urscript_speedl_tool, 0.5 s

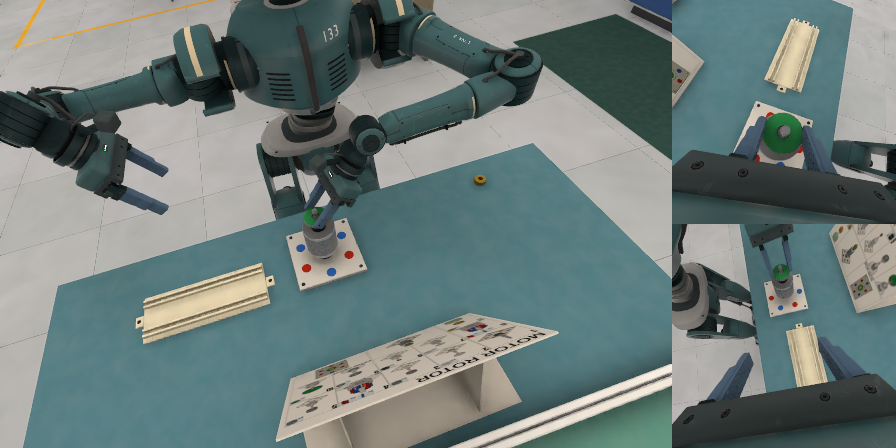R -368 438 446, 49 86 14, 29 -1 -96, 91. L -113 608 500, -59 76 -26, -41 0 91, 48. Base. Camera 1591, -9 79 61, 99 11 0

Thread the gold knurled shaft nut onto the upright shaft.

speedl(in_tool([0.000, 0.000, 0.000, 0.00, 0.00, 0.00]), a=5) # right
rq_move(45) # right
speedl(in_tool([0.000, 0.000, 0.000, 0.00, 0.00, 0.00]), a=5) # left
rq_move(97) # left
set_base([0.000, 0.000, 0.000])
